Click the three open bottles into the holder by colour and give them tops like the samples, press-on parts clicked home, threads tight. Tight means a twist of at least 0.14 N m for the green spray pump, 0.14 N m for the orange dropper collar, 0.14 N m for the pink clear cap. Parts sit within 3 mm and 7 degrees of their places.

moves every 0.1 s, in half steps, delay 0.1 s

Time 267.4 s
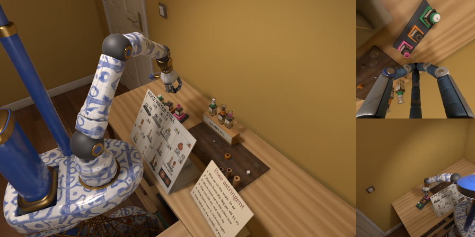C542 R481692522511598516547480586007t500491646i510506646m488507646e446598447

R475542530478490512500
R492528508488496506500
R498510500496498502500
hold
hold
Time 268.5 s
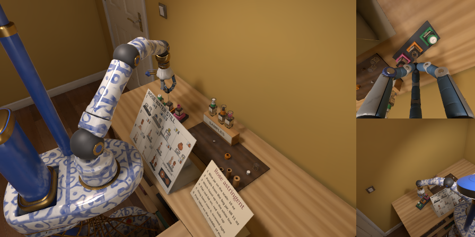C542 R476699528503600503542496591007t500491646i510506646m488507646e448607454

hold
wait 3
R500518498
R500536496
R500546496
R500546498
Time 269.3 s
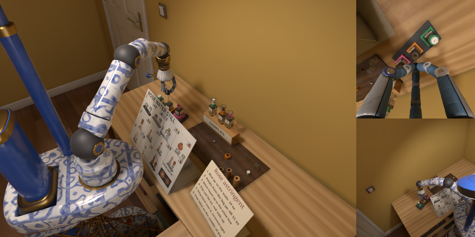C542 R476704528503600502542496591007t500491646i510506646m488507646e448609455

R498544500
R500538500
R500530500
R500522500
R500512500
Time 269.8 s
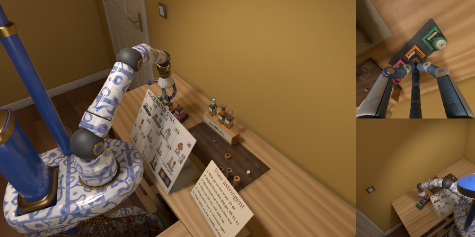C542 R476714527503600502542497591007t500491646i510506646m488507646e449613458

R500504500
hold
hold
Rt499504498i496499498m506496497
Rt500501500i499500500m501500500
Rt500499500i501500500m499500500
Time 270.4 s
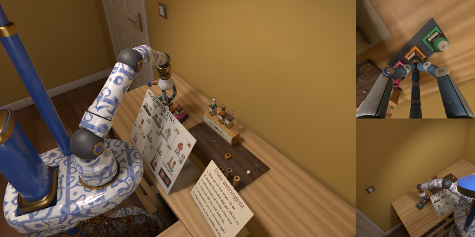C542 R476715527503600503542496591008t500490646i510506646m488508646e450614458

Rt500498500i501501500m499501500
Rt500498499i502501499m498501499
Rt500497500i502502500m498501500
Rt500490500i507504500m492504500
Rt500486500i510506500m490505500
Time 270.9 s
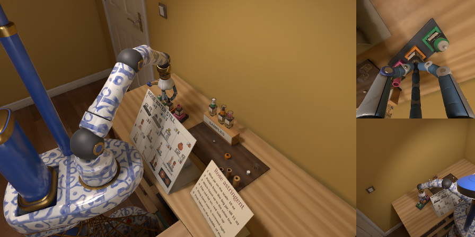C542 R476715527503600503542496591017t500485646i513508646m484510646e450614458

Rt500489500i509505500m492504500
Rt500494500m497502500
hold
hold
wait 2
R502484498502502500500
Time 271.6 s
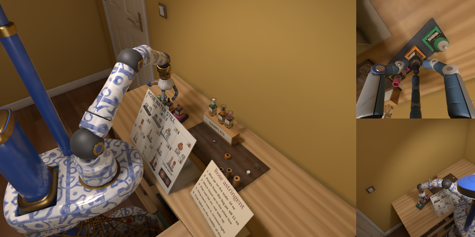C542 R476715527503600503542496591036t500474646i522513646m477513646e450614458

R504456494506504498500
R522444476518508492500
R549454445534516483500
R573472419538520481500
R582488407532520483500
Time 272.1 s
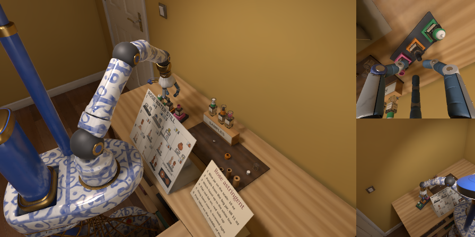C542 R483705521512597519549478584036t500474646i522513646m478514646e448597444

R584502411518520488500
R587512413506520494500
R587516413500518498500
R587520413500518500500
R585524415498518500500
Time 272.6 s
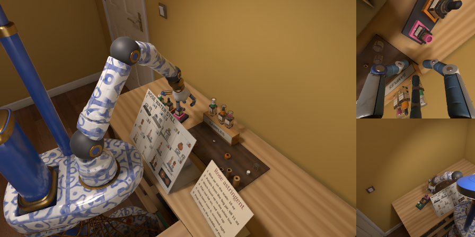C542 R506707497523594527560465572036t500474646i522513646m478513646e456592432

R585530417498518500500
R583538419492518506500
R583544419484518516500
R577556427476520528500
R569568437473520534500
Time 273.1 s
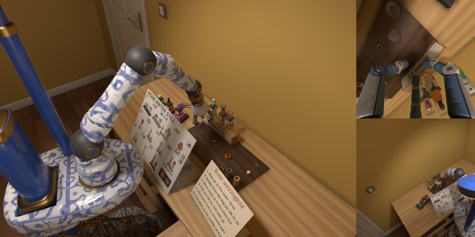C542 R527716476519597515574476563036t500474646i522513646m478513646e471603427

R551572455477516530500
R528568476486510520500
R510548490492504510500
R502522498
hold
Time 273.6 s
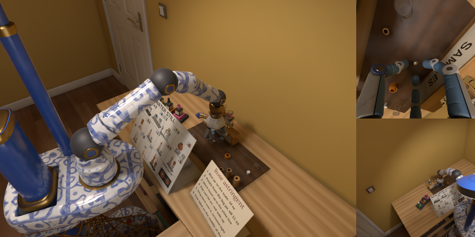C542 R536732467499600500582501557036t500474646i522513646m478513646e482621430

hold
hold
hold
hold
R500510500t500504500i497498500m503497500
R500520500
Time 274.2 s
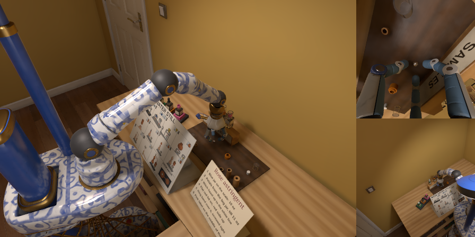C542 R536733467500600500582500557035t500475646i522513646m478513646e482621430

R500522500t500504500i497498500m504498500
R498518500t500504500i496498500m504498500
R498512500t500504500m504498500
R500510500t500504500i496498500m504498500
Rt500504500i496498500m504498500
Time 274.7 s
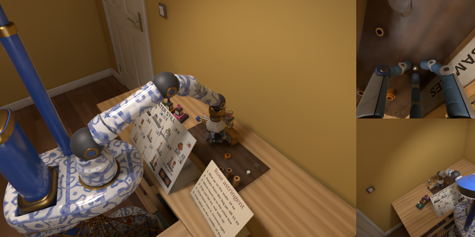C542 R536737467500600500582500557022t500481646i517510646m484510646e483624431

Rt500504500i496498500m504498500
Rt500504500i496498500m504498500
Rt500504500i496498500m504497500
Rt500504500i496497500m504497500
Rt500505500i496497500m504497500
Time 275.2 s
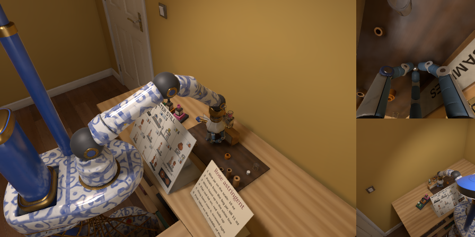C542 R536738467500600500582500557011t500487647i512507647m488507647e483624431

Rt500501499i499499499m501499499
Rt500504498i495497497m506497497
Rt500507496i491495495m510494494
Rt500509496i489494494m512493493
Ri490494494
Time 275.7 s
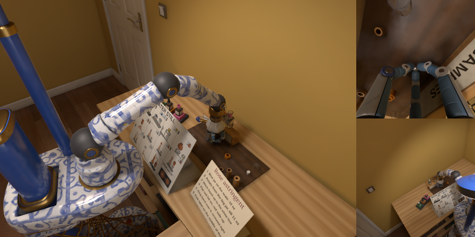C542 R536738467500600500582500557008t500488646i510506646m490506646e483624431

Rt500507497i492495496m509494495
R498496500502500498500t500505497i494496496m507495496
R496472502504498496500
R492444506508496490500
R476422520514490478500m507496496
R457414539521484468500
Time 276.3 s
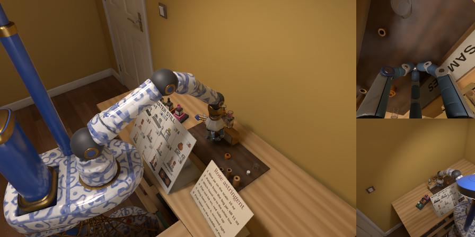C542 R535730468506600504580493559008t500488646i511506646m490506646e478612429

R441420555523480466500
R431432567521480470500
R427446575514480482500
R423454579506478494500
R425462581500478500500
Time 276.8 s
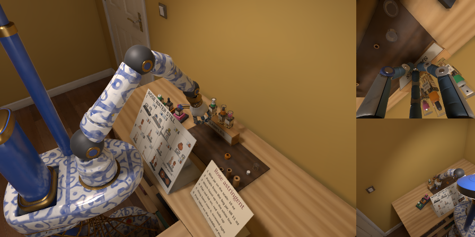C542 R519712485527593523564464568008t500488646i511506646m490506646e460594430

R423468583498478502500
R421474585492478506500
R423480587486476512500i493497497m507495496
R429492583472476522500
R439502575462478529500
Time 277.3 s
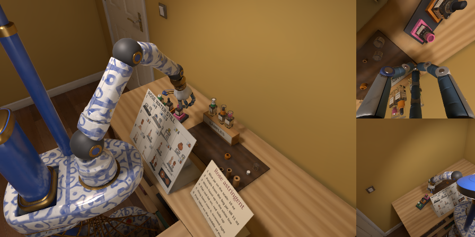C542 R499705507516596521550474582008t500488646i511506646m490506646e454597440

R459522551466484525500
R478534524476488516500t500507497i492496496m509494495
R492526506488494508500t500508496i491495495m510494494
hold
hold
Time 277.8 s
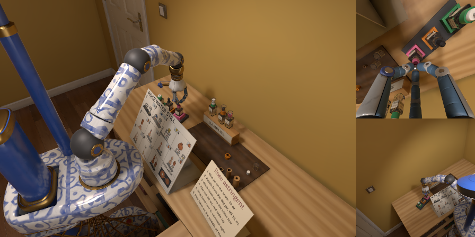C542 R490710516500600499542501591008t500488646i510506646m490506646e458611451

hold
hold
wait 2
R502510500
R504520500
R502520500
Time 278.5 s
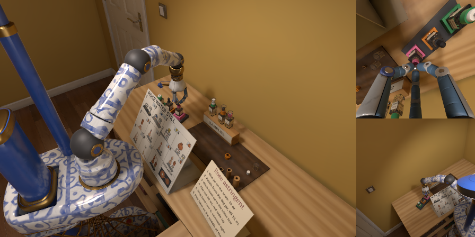C542 R491712516500600500543500590008t500488646i510506646m490506646e458612451

R500516500
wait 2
R500500500
hold
Rt500506497i493496496m507495496
Rt500502499i498499499m502498499
Rt500499500i501500500m499500500
Rt500499500i501501500m499501500
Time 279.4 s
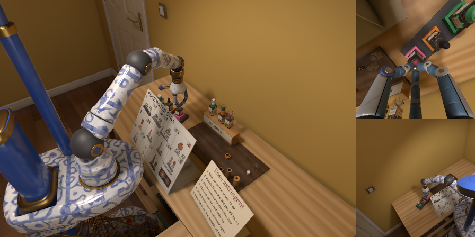C542 R491714516500600500543500590010t500487646i511506646m489506646e458613451

Rt500498500i502501500m498501500
Rt500498500i502501500m498501500
Rt500494500i505503500m494503500
Rt500489500i510506500m490506500
Rt500484500i514508500m486508500
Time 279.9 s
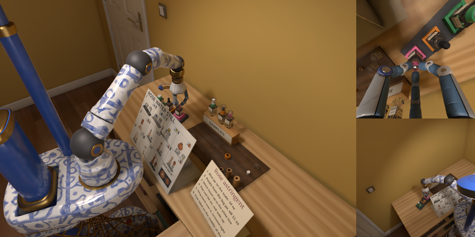C542 R491714516500600500543500590022t500480646i516509646m484509646e459613451

Rm488507500
Rt500492500
Ri504502500
hold
hold
R500496498502500498500
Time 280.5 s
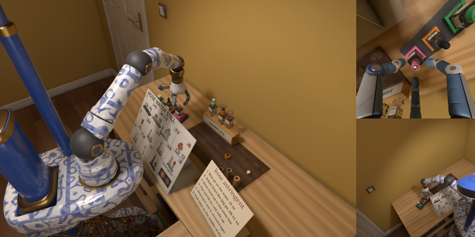C542 R491714516500600500543500590049t500467646i528516646m472516646e459613451

R506478492508500494500
R514462480514502490500
R533468451524504482500
R551482427530504473500
R562492409528504474500
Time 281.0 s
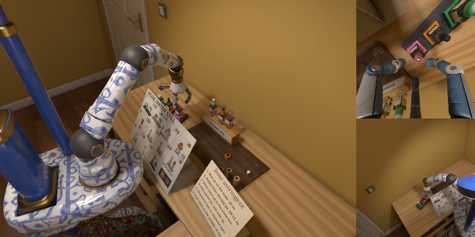C542 R496709509510599513543484589049t500467646i528516646m472516646e456599440

R566498407522504476500
R570504407510504484500
R570504409502506492500
R572506409496506496500
R570508407494504496500
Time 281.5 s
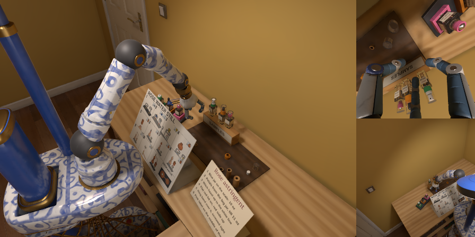C542 R514709486526594524543467584049t500467646i528516646m472516646e460592427

R570512409494504496500
R570514409496506496500
R570518409494506500500
R570522409490506504500
R571528413484504514500
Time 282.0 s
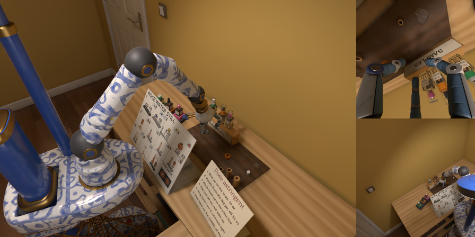C542 R533712462528594518546470584049t500467646i528516646m472516646e470596416

R569536415482504524500
R565548423481504532500
R555558437483504534500
R533560461486504526500
R516552482492502514500
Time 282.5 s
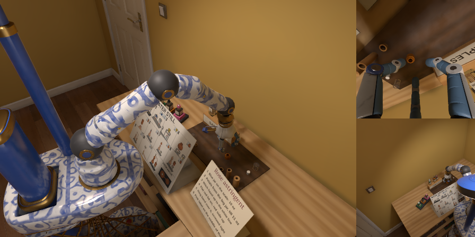C542 R548725442504600503553496585049t500467646i528516646m472516646e487616410

R504530494
hold
R500500500500502500500
hold
R500500502500500500500
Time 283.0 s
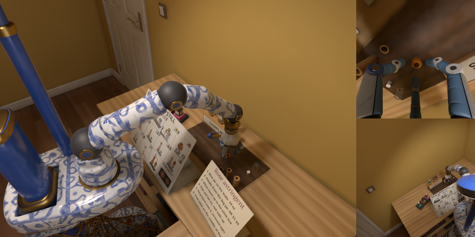C542 R549730441500600500554500584049t500467646i528516646m472516646e489620411

hold
hold
hold
hold
R500512502t500504500i496498500m504498500
R502526502
